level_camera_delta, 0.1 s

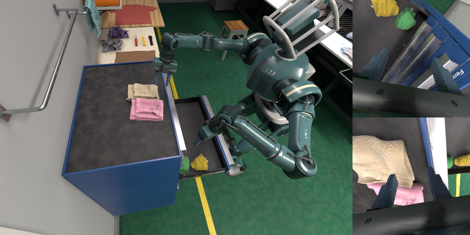R -51 605 697, -19 96 -19, 97 22 13, 50. L 149 695 417, -26 96 7, -83 -19 -52, 73. Base. Camera 1639, 3 79 62, 100 -4 0

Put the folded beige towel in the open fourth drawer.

R490506492501500500500 L495472498498516502497
